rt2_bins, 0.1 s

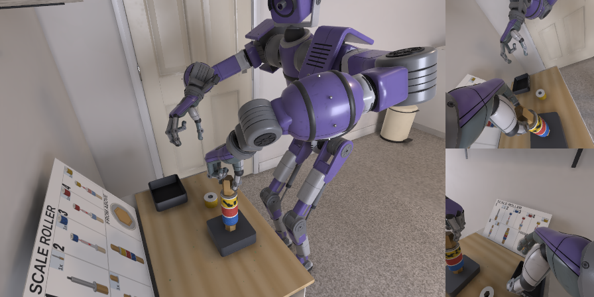R 524 66 235, 4 42 -91, 98 16 11, 64, tips 15 8 124, 24 86 125, 6 86 125, -10 40 66. L 507 294 211, 0 1 -100, -39 92 1, 16, tips 15 -25 125, 15 -69 126, 6 -43 74, -10 -41 66. Base. Camera 712 745 607, -35 -78 -51, -90 44 -7

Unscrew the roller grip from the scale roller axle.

0 128 128 128 128 128 128 85 128 128 128 128 128 128 128 128 128 128 128 128 128 128 128 127 128 126 238 128 121 126 128 135 126 128 128 127 128 128 127 128 128 128
